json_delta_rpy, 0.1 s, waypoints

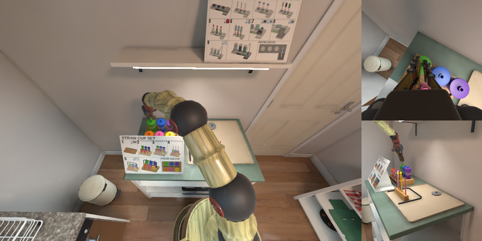R 717 445 229, 38 24 -89, 53 -85 0, 6. Base. Camera 58 197 915, 67 0 -75, 1 -100 0

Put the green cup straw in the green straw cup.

{"arm": {"position": {"x": 0.3, "y": -0.5, "z": -21.2}, "rotation": {"roll": 0.0, "pitch": -0.1, "yaw": 0.0}, "grip": 0.00}, "base": {"forward": -0.2, "left": 0.0, "turn_left": 0.0}}
